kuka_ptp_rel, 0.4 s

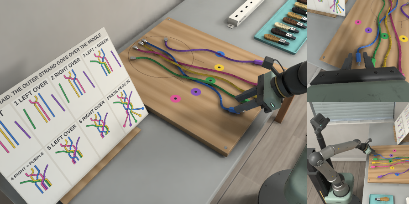R joints -57 -23 -11 133 -38 33 47, 364 223 43, 64 28 -71, 40 -92 0, 34. Torso joints 245. Camera 184 870 751, 41 -52 -75, -79 -61 0

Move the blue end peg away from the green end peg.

PTP_REL {A1 0.00, A2 1.55, A3 -0.89, A4 2.42, A5 -2.30, A6 -3.45, A7 2.79}
